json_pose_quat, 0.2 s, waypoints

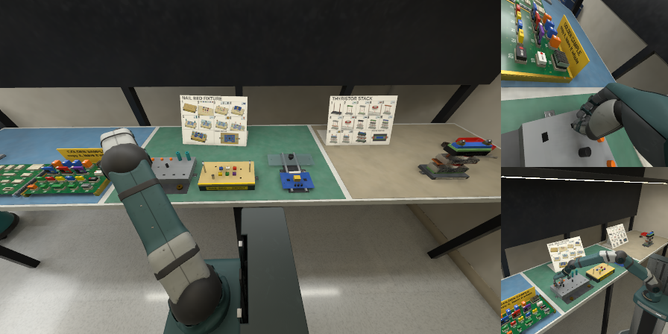R 512 -574 72, 0 0 -100, 60 -80 0, 6, tips 16 36 124, 21 58 125, 4 56 125. Base. Head -92 43. Camera -62 90 648, -2 -73 -68, -100 3 0
{"arm": {"position": [0.512, -0.574, 0.072], "rotation": [0.001, 0.948, 0.318, 0.000], "gripper": 0.006, "thumb": [0.016, 0.036, 0.124], "index": [0.021, 0.058, 0.125], "middle": [0.004, 0.056, 0.125]}, "base": [0.000, 0.000, 0.000], "head": [-1.599, 0.752]}

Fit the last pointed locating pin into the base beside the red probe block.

{"arm": {"position": [0.496, -0.573, 0.111], "rotation": [0.001, 0.951, 0.310, 0.000], "gripper": 0.000, "thumb": [0.016, 0.040, 0.123], "index": [0.021, 0.054, 0.124], "middle": [0.004, 0.054, 0.124]}}
